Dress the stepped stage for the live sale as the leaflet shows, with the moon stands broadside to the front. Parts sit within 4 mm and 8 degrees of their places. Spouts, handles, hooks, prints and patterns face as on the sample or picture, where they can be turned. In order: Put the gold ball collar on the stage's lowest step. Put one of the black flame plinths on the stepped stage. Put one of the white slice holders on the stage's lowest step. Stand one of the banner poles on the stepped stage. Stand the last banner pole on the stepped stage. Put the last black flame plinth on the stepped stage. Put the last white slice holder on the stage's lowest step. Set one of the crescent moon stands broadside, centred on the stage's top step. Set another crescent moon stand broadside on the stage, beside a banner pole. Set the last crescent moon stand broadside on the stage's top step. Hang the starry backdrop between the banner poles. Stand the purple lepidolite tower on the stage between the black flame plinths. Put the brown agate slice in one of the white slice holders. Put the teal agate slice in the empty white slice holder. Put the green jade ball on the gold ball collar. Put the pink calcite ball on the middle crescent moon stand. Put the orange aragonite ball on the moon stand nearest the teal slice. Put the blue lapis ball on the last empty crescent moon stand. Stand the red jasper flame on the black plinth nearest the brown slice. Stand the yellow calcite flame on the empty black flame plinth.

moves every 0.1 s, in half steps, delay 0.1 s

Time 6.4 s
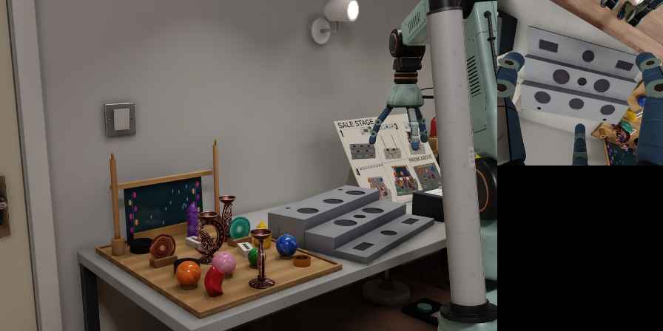C511 R601552604500600500418500443142t500418647i571541647m429541647e609469520

hold
R500494500
R500478500e500480500
R498460502e502460500
R496448504502500500500e502448500
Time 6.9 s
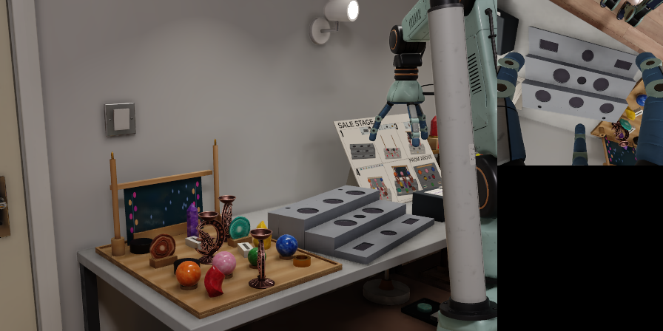C511 R601548603500600500418500443142t500418647i571541647m429541647e609468519

R498452504e502450500
R500456500e502450502
R500464498e502452504
R500476500e502454506
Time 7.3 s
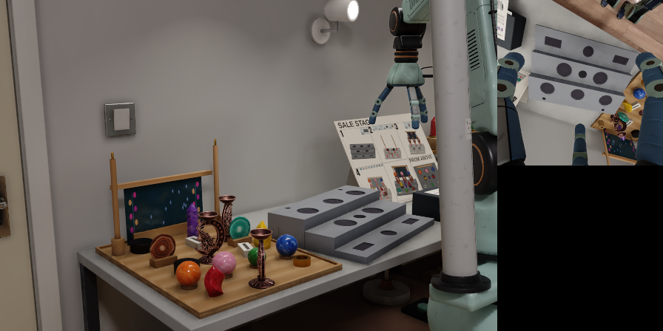C511 R601538604500600501417501444142t500418647i571541647m429541647e609457519

R502494498498500500500e500472506
hold
R504506496
hold
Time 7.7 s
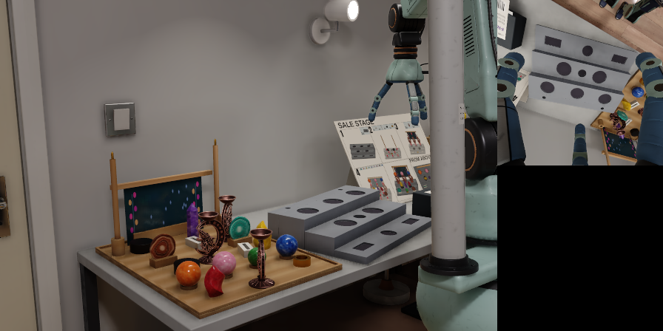C511 R601537604500600500418500443142t500418647i571541647m429541647e610450521

hold
R488504499t500505500i495497500m505497500
R479512489t500512500i490494500m510494500
R466526474i490494500m510494500
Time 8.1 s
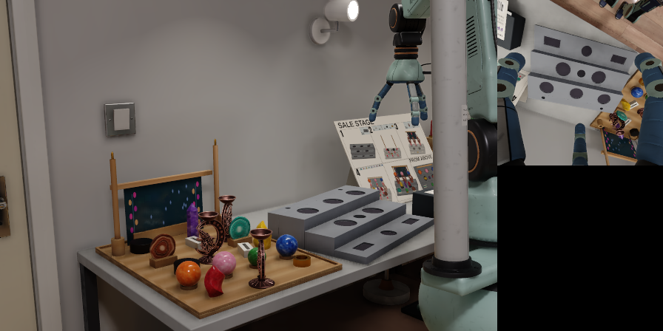C511 R599538603500600500418500443137t500423647i566538647m434538647e609451520

R453540465500500500500t500510499i491495499m509495499
R441550458t500507500i491495500m509495500
R435556454500498500500t500506500i490495500m510495500
R433558455500490500500t500505500i490494500m510494500
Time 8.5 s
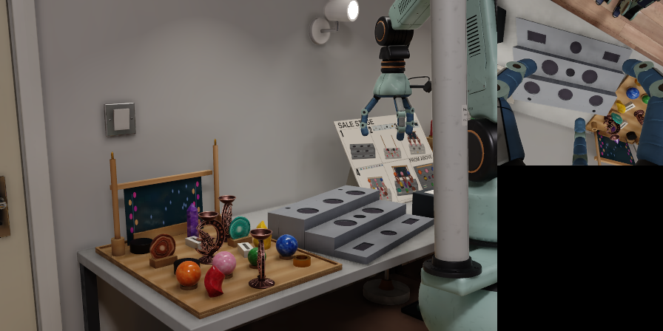C511 R589547595501600500418501443114t500434647i556532647m444532647e608451518

R433560455500484502500t500506500i490494500m510494500
R435560454498482502500t500507500i490494500m510494500
R437560454498484500500t500508500i490494500m510494500
R437560454500484500500t500509500i490494500m510494500
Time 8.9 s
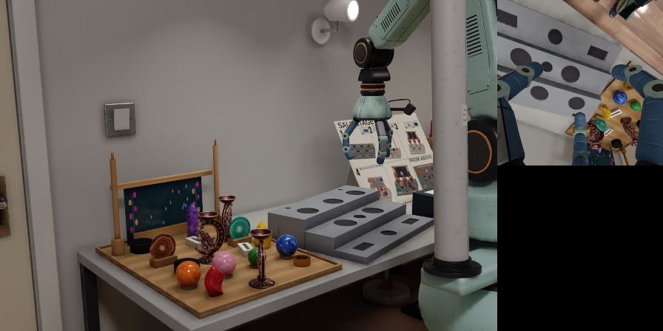C511 R574560585501600500425501434091t500441647i544525647m456525647e606451519

R435560452500482502500t500509500i490494500m510494500
R435560452500482502500t500509500i491495500m510495500
R437560454500482502500t500510500i495497500m505497500
R439562454500482502500t500512500i496498500m504498500
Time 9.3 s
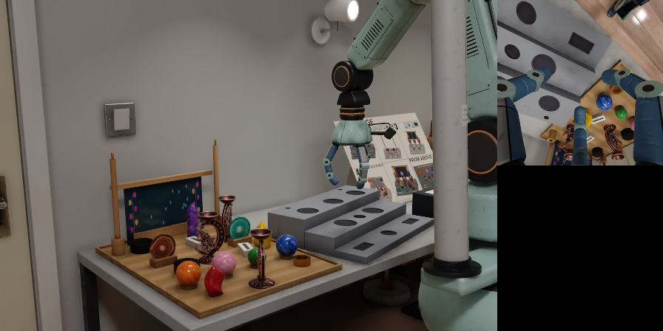C511 R558575574501600500435501424065t500454647i533519647m468519647e597453524

R439562454498484502500t500508500i499499500m501499500
R437564454498484502500t500505499i490495498m509494498
R437562454500484502500t500504500i499499500m501499500
R437562454500486502500t500507499i492495498m508496498
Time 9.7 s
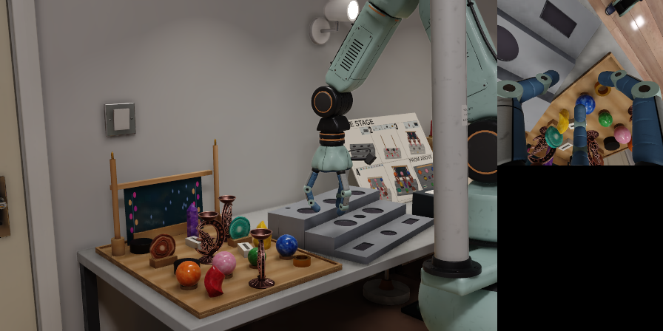C511 R545589564501600500445501416050t500462646i527516646m473515646e585458529

R437562456500492502500t500503500i503502500m497502500
R441560460
R449552463m495503501
R466538474
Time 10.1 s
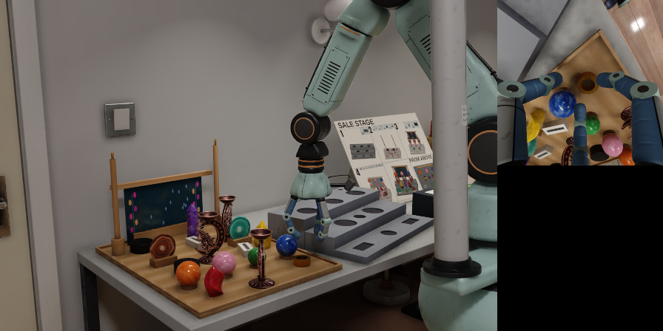C511 R532602555501600500448501414052t500466646i529517646m471517646e571465532

R481524485
R492510495
hold
hold
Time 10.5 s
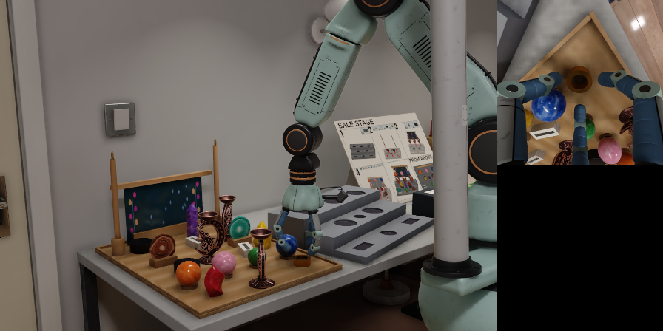C511 R529605553500600500448500414053t500466646i530517646m470518647e568468532

hold
R500506502
R498514502500498500500
R498522502
R498530502
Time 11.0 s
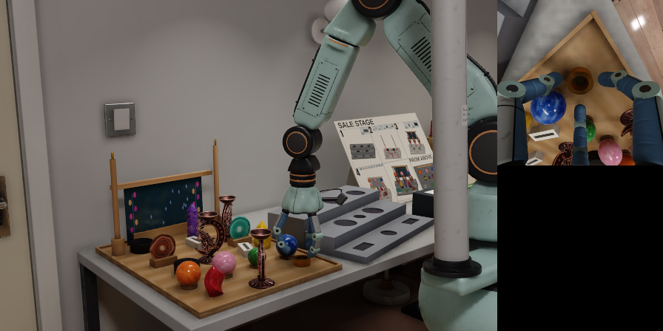C511 R529608553500600500449500414053t500466646i530517646m470518647e566469533

R500526502498500500500
R500518500
R500508500500500500500
hold
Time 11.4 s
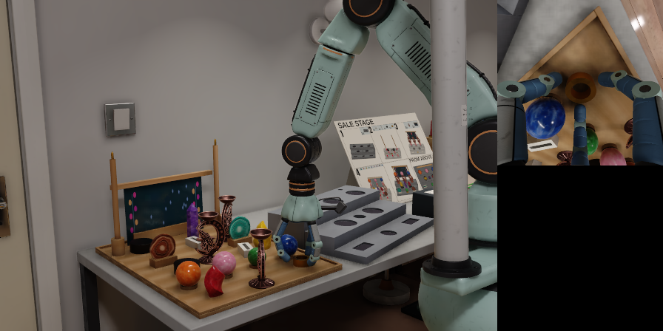C511 R529612553500600499449500414053t500466646i530517646m470518647e563472535

hold
Rt500504500i497498500m504498500
hold
Rt500504500m504497500
Rt500504500i497498500m504497500
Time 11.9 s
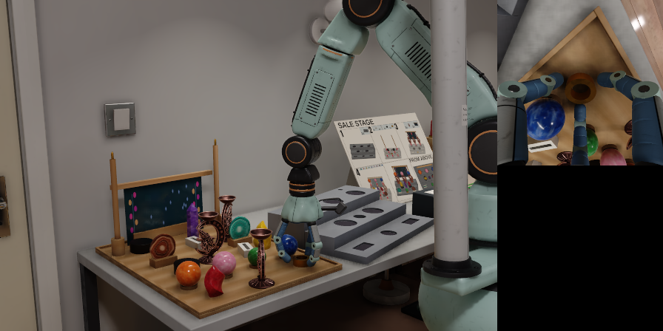C511 R529612553500600500449500414047t500469646i527516646m473516647e563472535

Rt500504500i497498500m504497500
Rt500504501i497498501m504498500
Rt500504501i497498501m504498500
Rt500504500i497498500m504498500
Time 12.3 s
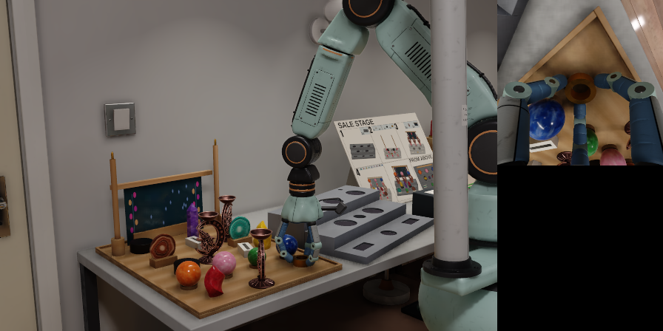C511 R529612553500600500449500414039t500473647i524514646m477513647e563472535

Rt500501500i495497500m501500500
Rt500505498i495497498m505497498
Rt500511496i487493495m513492494
R500500500t500517493i481489490m520488490
Rt500513495i485491493m516490492
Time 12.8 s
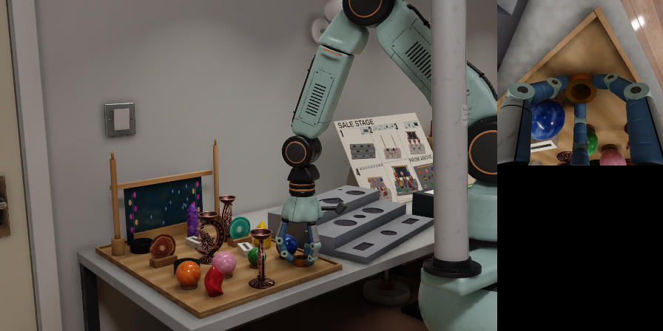C511 R529612553500600500449500414035t500475647i522513647m478513647e563472535

Ri485492493
hold
hold
R500488500500502500500
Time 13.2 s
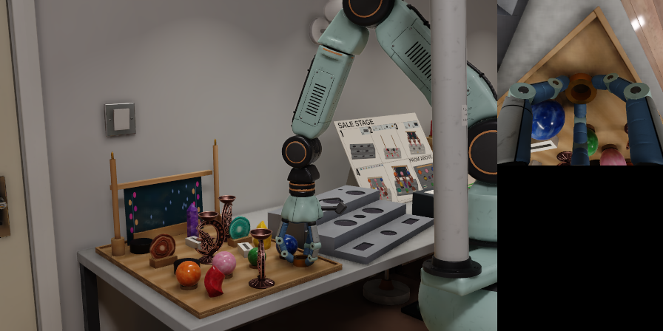C511 R529612553500600500449500414033t500476647i522512646m478513646e563472535

R502476502500506500500
R508464505500516500500
R519456513500526500500
R532458522500532500500
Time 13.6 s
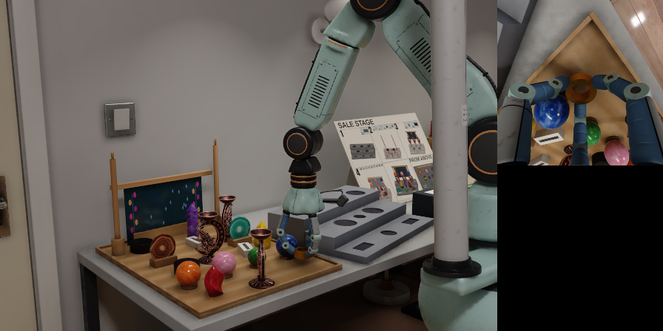C511 R531605555500600500440500420033t500476647i522512646m478513646e569467533

R542464529500536500500
R548472533500536500500
R551476535500536498500
R551480535500536498500
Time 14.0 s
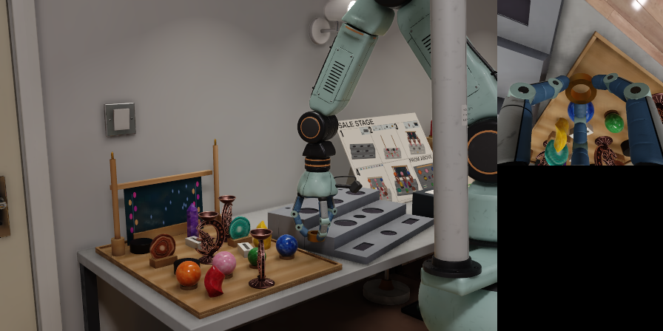C511 R540599560499600500423499437033t500476647i522512646m478513646e576463533

R551484535500536500500
R553488536500536498500
R555490538500536498500
R555492538500538498500
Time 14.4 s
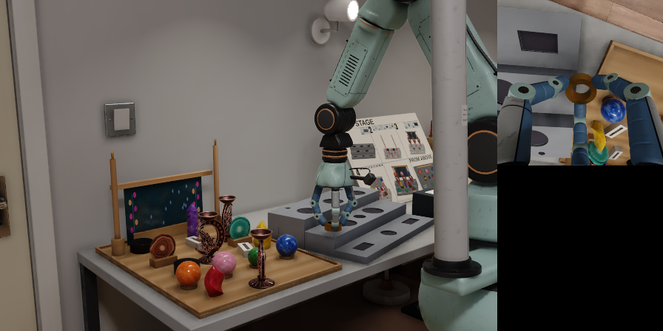C511 R551596568500600499408500460033t500476647i522512646m478513646e584461534

R553496536502536500500
R551500539502536500500
R551502541500536498500
R551506541500536498500
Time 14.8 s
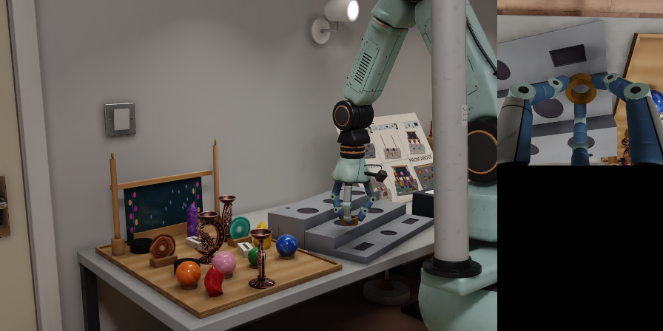C511 R564595578500600499400500491033t500476647i522512646m478513646e590460538

R551508541500536498500
R551512539500536498500i485493493
R551514539502536500500
R549518541502538500500
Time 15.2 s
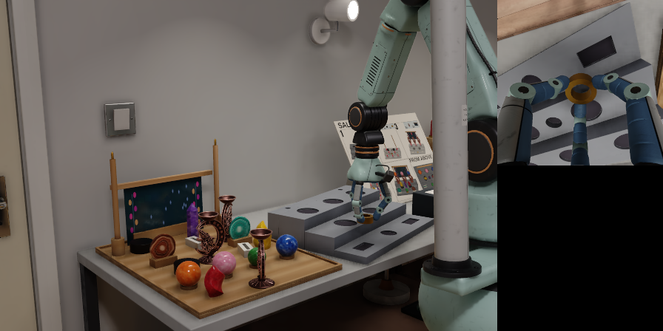C511 R575598587500600499402500518033t500476647i522513646m478513646e594462544

R547520541500538498500
R545522541500536498500
R545524539502534500500
R543524535502532500500
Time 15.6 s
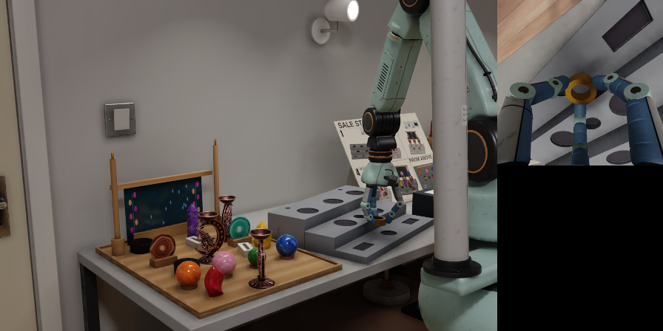C511 R586602596500600499411500545033t500476647i522513646m478513646e597466552

R536524530500530498500
R524518522500522498500
R513514513500512500500
R506508506
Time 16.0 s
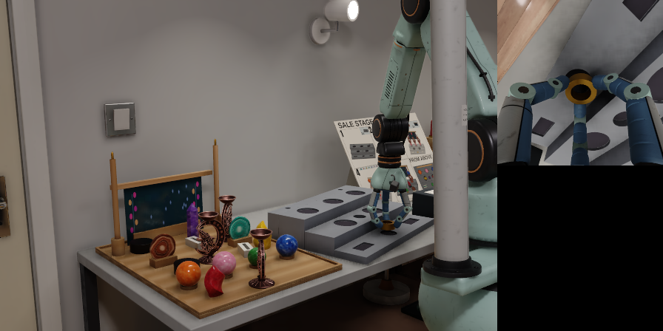C511 R591606600500600499419501559033t500476647i522513646m478513646e599469557

R502502502502502500500
hold
hold
hold
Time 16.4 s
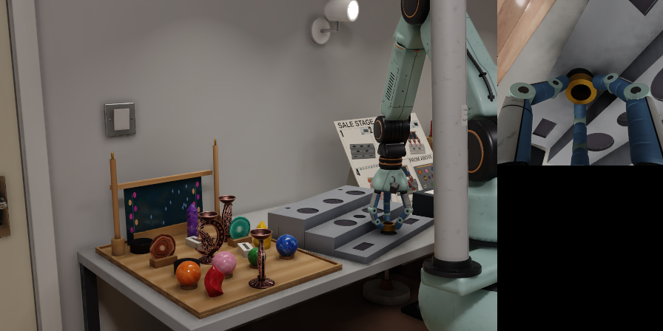C511 R592607601500600500420500560033t500476647i522513646m478513646e600469558

R502502498
R504504494500500498500
R502508496
R500510498
R500510500
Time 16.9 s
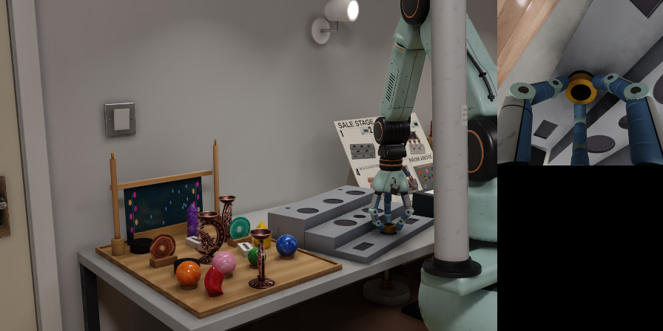C511 R592608600501600500420501560033t500476647i522513646m478513646e599470559

R500510500
R500510500
R500510500
R500506500
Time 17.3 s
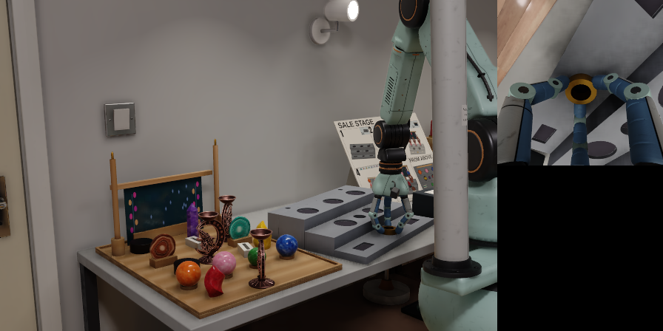C511 R592610600501600500420501560033t500476647i522513646m478513646e599471560

R500500500t499515494i482492492m519488491
hold
Rm519488490
Rt499514494
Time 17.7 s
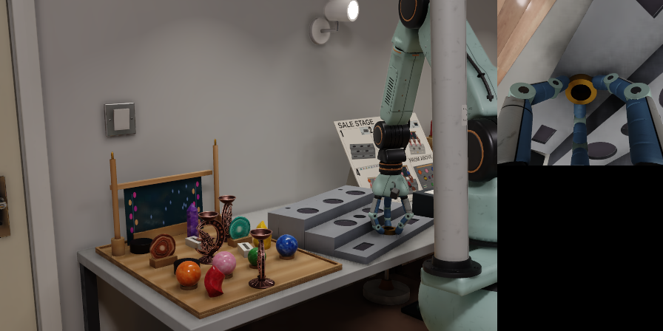C511 R592610600501600500420501560034t500476647i522513646m478513646e599471560

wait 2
Rt500508497i490495496m511493495
Rt500501500i499500500m501499500
Rt500498500i502501500m498501500
Rt500496500i503502500m497502500
Rt500491500i507504500m493504500
Rt500491500i508505500m492505500
Rt500494500i508504500m492505500
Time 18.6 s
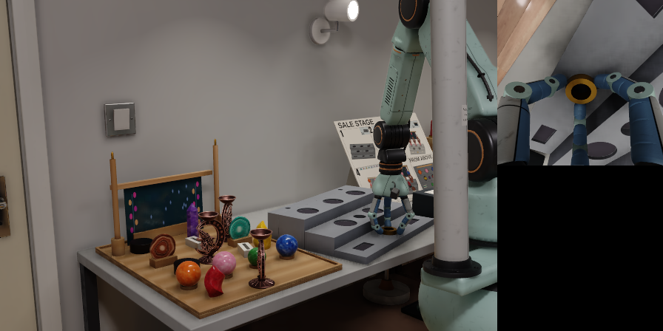C511 R592610600501600500420501560044t500470647i526515646m474515646e599471560

Ri507503500m494504500
R500496500i505502500
R500484500
R496476496t500490500i507504500m493504500
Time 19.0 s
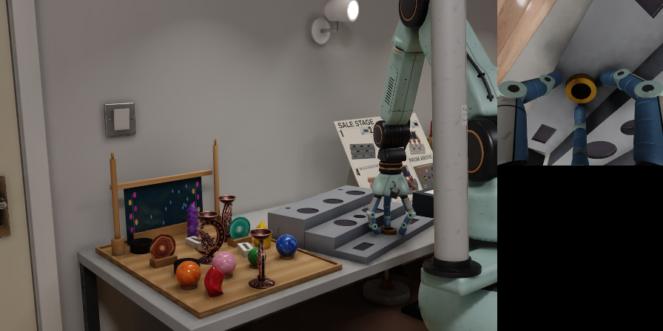C511 R592610600501600500420501560058t500466647i533519646m467519646e599471560

R485474489i505503501m494503501
R466470478m496502501
R446464466i501501500m499501500
R429460457500498500500
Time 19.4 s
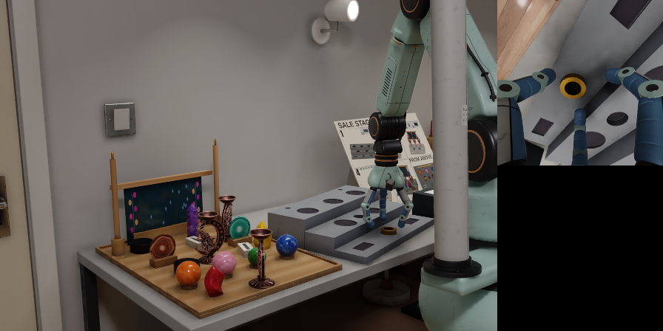C511 R587603597501600500420501560072t500457647i538522647m462522647e598467554

R421460453500492500500
R417460454498488500500
R415462456498484502500
R413464456498480502500
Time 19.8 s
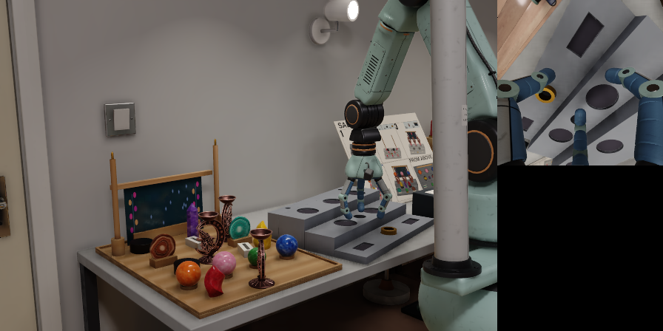C511 R567593585501600500415501553072t500456647i538522646m462522646e592461541

R413466456498478502500
R411468456500478502500
R409468458500478502500
R409470460498480500500
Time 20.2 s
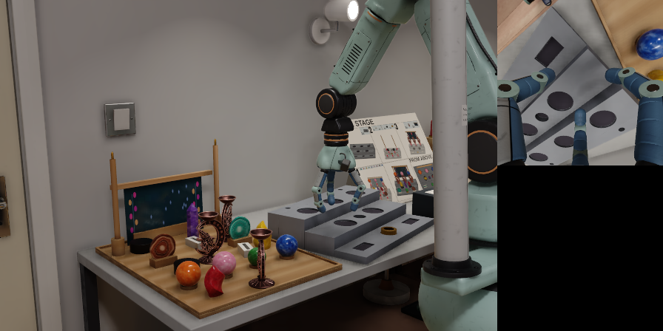C511 R548586576501600501408501539072t500456647i538522646m462522646e587459533

R407472460498478500500
R409476460498478502500
R409478462498480502500
R405480462500480502500
